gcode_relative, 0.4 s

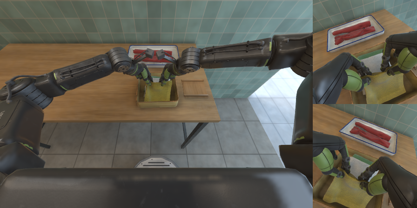R 505 -32 109, -14 36 -92, 99 1 -14, 2, tips 12 37 124, 25 51 126, 6 58 124, -10 43 56, -22 41 51. L 506 35 109, -14 -39 -91, -99 0 15, 3, tips 16 -37 124, 26 -52 126, 6 -59 123, -10 -43 56, -22 -42 51. Base. Head 0 57. Camera 93 0 545, 54 0 -84, 0 -100 0

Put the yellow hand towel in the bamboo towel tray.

T1 G91 G1 X9.2 Y0.3 Z-3.3 A0.0 B0.0 C0.0 S0.0
T2 G91 G1 X9.2 Y0.6 Z-3.7 A0.0 B0.0 C0.0 S0.0
